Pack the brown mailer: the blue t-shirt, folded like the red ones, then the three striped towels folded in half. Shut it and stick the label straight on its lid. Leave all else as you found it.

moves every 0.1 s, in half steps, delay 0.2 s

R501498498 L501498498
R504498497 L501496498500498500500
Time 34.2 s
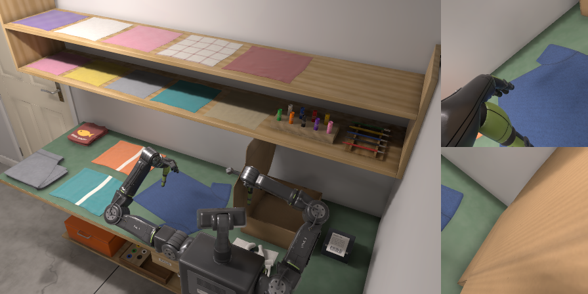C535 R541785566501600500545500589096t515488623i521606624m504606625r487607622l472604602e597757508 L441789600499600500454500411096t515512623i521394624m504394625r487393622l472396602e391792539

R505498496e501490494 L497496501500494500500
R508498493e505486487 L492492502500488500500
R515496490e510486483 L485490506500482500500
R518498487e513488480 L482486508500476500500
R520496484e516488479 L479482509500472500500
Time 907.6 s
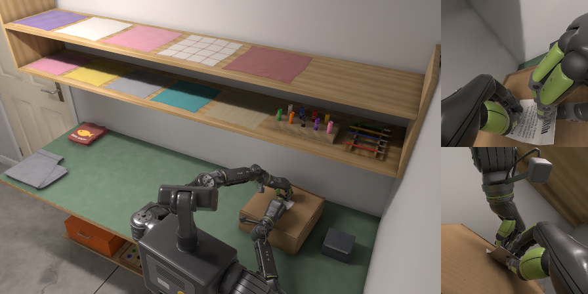C535 R571802567544557570530418548000t515542623i524553625m506553625r490543556l478542551e553814447 L581805586534594501406534498000t514457622i521449625m505450626r488449622l472447609e485752542

L497514496t505470484i498519491m501510495
L497516496
Lm501509496
Lt505471484
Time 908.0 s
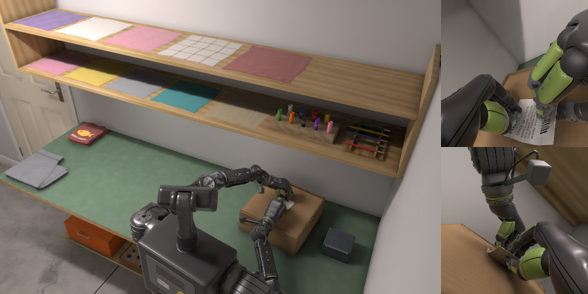C535 R571802567544557570530418548000t515542624i524553625m506552625r490543556l478542551e553814447 L581806586534594502406535498000t513454621i518449625m505450624r488449622l472447609e486754541

Lt505471484i499520490
hold
hold
L496514495
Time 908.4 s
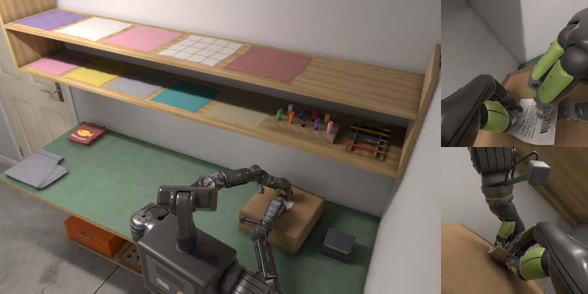C535 R571802567544557570530418548000t515542624i524553625m506552625r490543556l478542551e553814447 L581806586535594502406535498000t513452621i521449625m505450625r488449622l472447609e486754540

L496512495t506471484
L496510495
L496506495t505475486i499518492m500508496
L496504495t504483491i500513495m500506498
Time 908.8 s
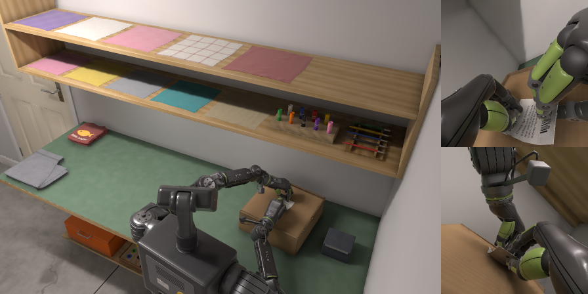C535 R571802567544557570530418548000t515542624i524553625m506552625r490543556l478542551e553814447 L581806586535594502406535498000t513452622i521449625m504450625r488449622l472447609e486754541

L496502495t503492496i501508497m499503499
L496500495t501501499i501503499m500501500
Lt500504500i498500500m500500501
L497498498
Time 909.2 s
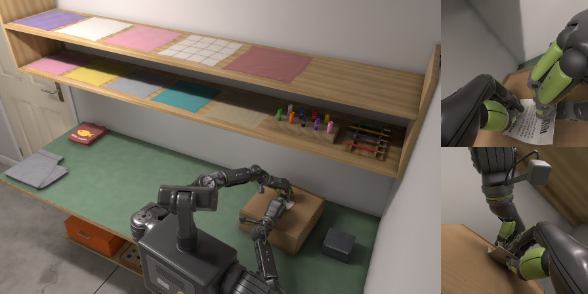C535 R571802567544557570530418548000t515542624i524553625m506552625r490543556l478542551e553814447 L581806585534594501406534498000t514452622i524450625m503449625r488449622l472447609e485753541

hold
Li500501500
L496500495
hold
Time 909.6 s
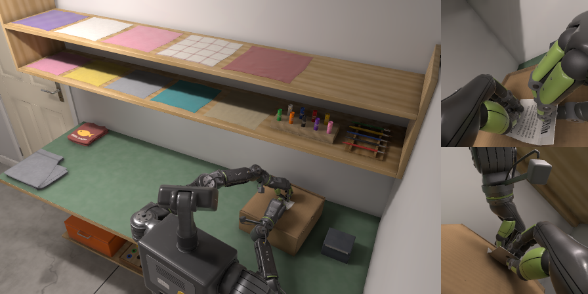C535 R571802567544557570530418548000t515542624i524553625m506552625r490543556l478542551e553814447 L581806586534594501406534498000t513456622i522449626m503450626r488449622l472447609e486753541

hold
R498496499t501507497i499496498m500496497
Rt500502499i500498499m500499499
R498494499t500499500i500501500m500501500
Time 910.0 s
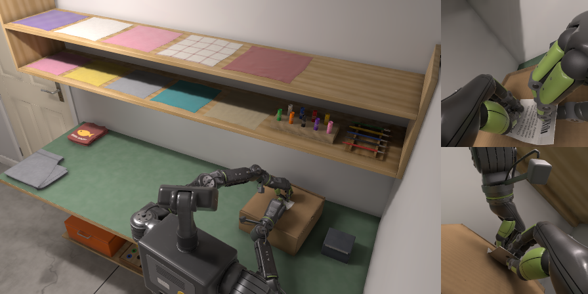C535 R571802567544557570530418549000t515542624i524553625m506552625r490543556l478542551e553814447 L581806586534594501406534498000t513456622i523449626m503449626r488449622l472447609e485752542

R498494499t500497500i500503500m500503500
R497494496t500495500i500505500m500505500
Rt500491500i500508500m500508500r500498504l501498502 Lm500500499
R497496494t500491501m500507501r500499504l500499503
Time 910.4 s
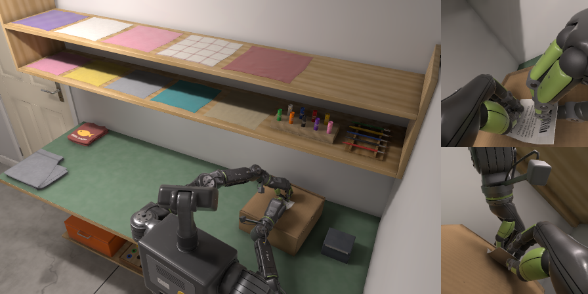C535 R571801567544557570530418549000t515539624i524555625m506554624r490543556l478542551e553814447 L581806586534594501406534498000t513456622i523449626m503449626r488449622l472447609e485752542

R495496493t500492501i500504501r500498507l501498506 Li499501500
R492498489499500502500l500499505 Lt502488496i498508497m500504499
R490498485t500497500r500500504l500499502 Lt504476489i497515493m501508497
R489498483497500501500r500500502l500500502 Lt505470484i497519490m501510495
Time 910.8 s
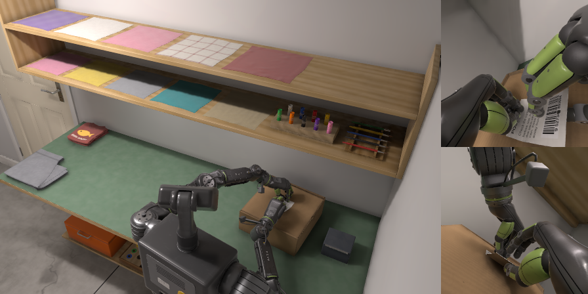C535 R570801566543557570530418549018t515529625i524562625m506562625r490541561l479540555e553814446 L581806586534594501406534498000t513455621i523449626m503449625r488449622l472447609e485752542

R487498482t500500499r500500502 Li496517491
R486498483497500501500t500501500 Lt505477486i496512493
R486498483t500502500r500500502l500500501e507502492 Lt506479488i498513493m503509495
R486496483497500501500t500502500l500500501e507502492 Li498514493
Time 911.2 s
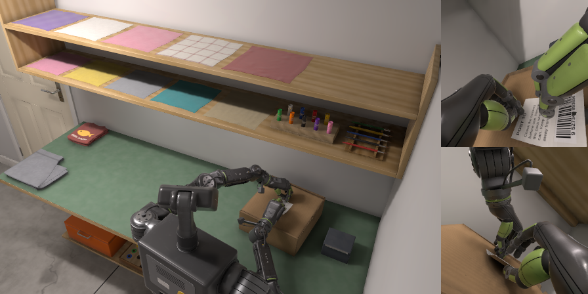C535 R568801563543558569531419550019t515528624i524562626m506562625r490541565l478539558e553816443 L581806585534594501406534498000t512445619i521454623m501450625r488449622l472447609e485752542

R489494483496500503500t500502500e504502493 Li499515493
R489492483496500503500t500502500e507498495
R489490483496500503500t500502500e515494497 Lt504486492i498512495m502508496
R488486484496500503500e519492499 Lt503494496i500507497m502506497
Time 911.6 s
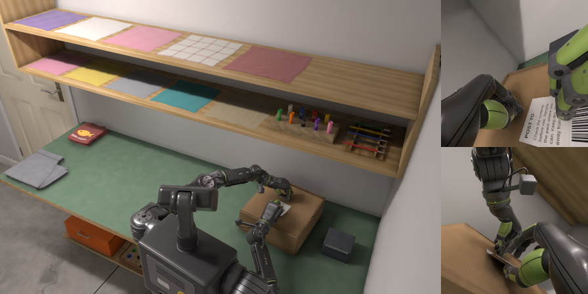C535 R565801559542561567532420552017t515530624i524562626m506562625r490541566l478539559e554816442 L581806586534594501406534498000t513444619i521453624m503449625r488449622l472447609e485752542

R490488485496500503500t500501500e518492501 Lt502501500i501504499m501504499
R492488486496500503500 Lt500507501i502501500m501502499
R492486486 Lt499509502i501498501m500501500
R494490490
